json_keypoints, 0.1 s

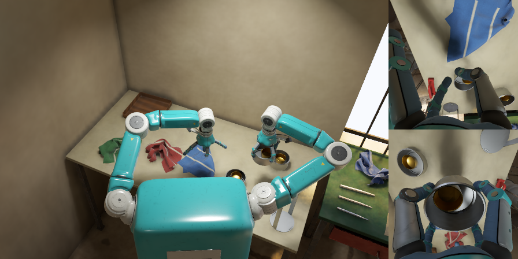R 350 -335 244, 0 -2 -100, -35 94 -2, 92, tips 0 -49 123, 53 0 123, 0 56 124, -53 0 123. L 397 -72 198, 0 0 -100, 98 18 0, 13, tips 0 13 123, 96 0 109, 0 -13 123, -96 0 109. Base. Camera -710 22 1460, 71 -3 -71, -4 -100 0
{"right": {"points": [349.6, -333.0, 364.3, 369.0, -387.5, 245.2, 330.2, -282.5, 243.5], "thumb": [0.0, -49.4, 123.2], "index": [52.7, 0.0, 123.4], "middle": [0.0, 55.9, 123.6], "ring": [-52.6, 0.0, 123.4]}, "left": {"points": [396.3, -71.4, 318.5, 412.7, -68.9, 198.5, 380.6, -74.6, 198.4], "thumb": [0.0, 13.0, 123.1], "index": [96.0, 0.0, 108.6], "middle": [0.0, -13.0, 123.1], "ring": [-96.0, 0.0, 108.6]}, "base": [0.0, 0.0, 0.000]}

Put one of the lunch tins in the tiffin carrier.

{"right": {"points": [331.5, -330.6, 373.3, 343.9, -379.2, 254.0, 318.3, -285.8, 252.6], "thumb": [0.0, -27.4, 119.4], "index": [16.4, 0.0, 116.4], "middle": [0.0, 18.8, 118.6], "ring": [-16.4, 0.0, 116.4]}, "left": {"points": [396.2, -71.4, 318.5, 412.6, -68.9, 198.6, 380.7, -74.7, 198.5], "thumb": [0.0, 12.4, 123.3], "index": [95.7, 0.0, 108.9], "middle": [0.0, -13.3, 123.2], "ring": [-96.0, 0.0, 108.4]}, "base": [0.0, 0.0, 0.001]}
